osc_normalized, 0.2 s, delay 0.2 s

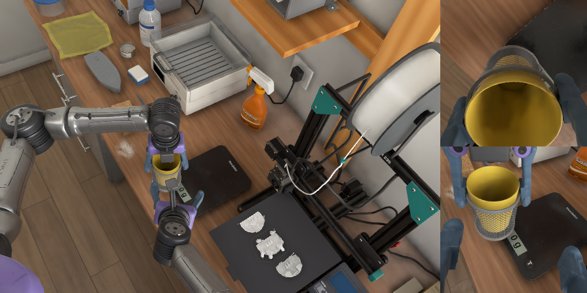R 459 275 167, 45 68 -58, 77 -62 -13, 100. L 485 376 134, 0 0 -100, 91 -42 0, 83. Camera 226 -117 1090, 36 41 -84, 83 -54 10

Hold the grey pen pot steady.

[0.004, 0.048, -0.089, 0.045, -0.070, 0.063, -1.00, -0.012, -0.036, 0.003, 0.000, 0.000, 0.000, -0.48]
